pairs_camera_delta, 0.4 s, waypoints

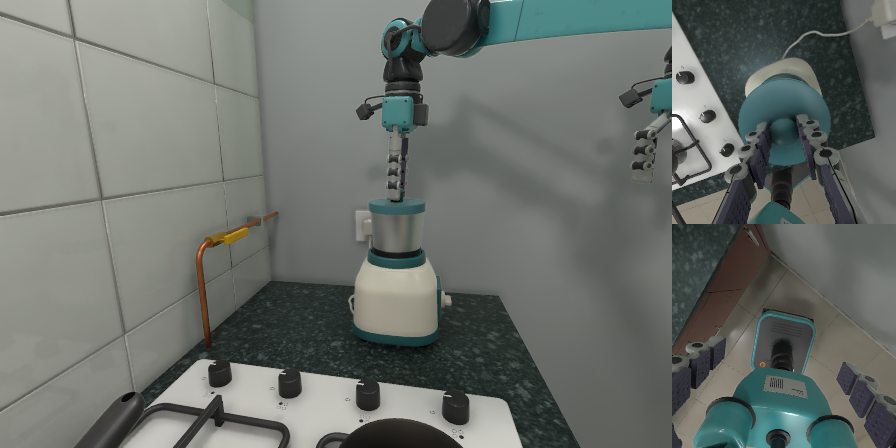R 566 -73 570, 3 98 20, 98 -7 18, 116. L 116 -69 652, -2 97 22, 40 -20 89, 29. Camera 361, -3 -98 -20

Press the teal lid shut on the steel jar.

R: position x=+0 y=+0 z=+0 rotation rx=+0.1 ry=+0.0 rz=+0.1 | L: position x=+1 y=+12 z=+3 grip=-10
